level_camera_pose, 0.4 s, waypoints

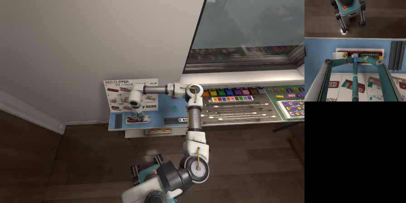R -112 953 393, 0 100 -2, -90 0 44, 5, tips 0 -10 199, 9 6 200, -5 3 198. Base. Head -22 60. Camera 1009, 0 87 49, 100 0 0
R472738348500600498410500544005t500500500i500500500m500500500 B500500500 E500500

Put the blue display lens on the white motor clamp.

R472739348500600498410500544000t500504498i495493498m501499499
